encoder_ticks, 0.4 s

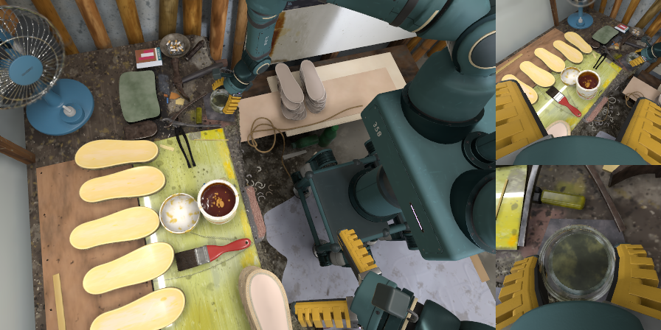R joints 30 71 -25 96 129 39 11, 485 -435 31, 57 8 -82, 14 -99 0, 66. L joints -1 13 -9 139 101 33 15, 473 115 456, 55 -65 -52, -81 -58 -13, 87. Torso joints 100. Camera 594 64 885, -15 -28 -95, -96 27 7
2387,2861,1763,3144,3513,2495,2170,66,2041,2199,1943,3632,3193,2423,2215,87,100

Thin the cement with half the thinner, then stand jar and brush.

2391,2873,1764,3130,3514,2494,2171,45,2040,2200,1944,3631,3194,2422,2215,87,99
